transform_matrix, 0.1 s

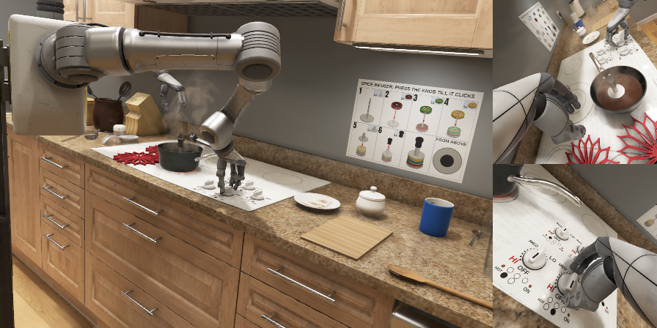R 559 -113 25, 0 0 -100, 90 43 0, 47, tips 13 19 134, 26 83 136, 7 83 135, -11 43 71. L 532 366 207, 0 0 -100, -70 71 0, 32, tips 15 -27 134, 25 -75 135, 7 -75 135, -12 -75 132. Base. Camera -51 -1194 424, 51 82 -25, 86 -50 10
right matrix: -0.434 0.901 0.004 0.559 0.901 0.434 0.001 -0.113 0.000 0.004 -1.000 0.025; gripper: 0.047; thumb: 0.013 0.019 0.134; index: 0.026 0.083 0.136; middle: 0.007 0.083 0.135; ring: -0.011 0.043 0.071
left matrix: -0.712 -0.702 0.003 0.532 -0.702 0.712 0.001 0.366 -0.003 -0.001 -1.000 0.207; gripper: 0.032; thumb: 0.015 -0.027 0.134; index: 0.025 -0.075 0.135; middle: 0.007 -0.075 0.135; ring: -0.012 -0.075 0.132
base: 0.000 0.000 0.000

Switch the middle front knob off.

right matrix: -0.434 0.901 0.004 0.560 0.901 0.434 0.001 -0.114 0.000 0.004 -1.000 0.038; thumb: 0.014 0.019 0.133
left matrix: -0.680 -0.733 0.002 0.535 -0.733 0.680 0.000 0.360 -0.001 -0.001 -1.000 0.204; thumb: 0.014 -0.027 0.134
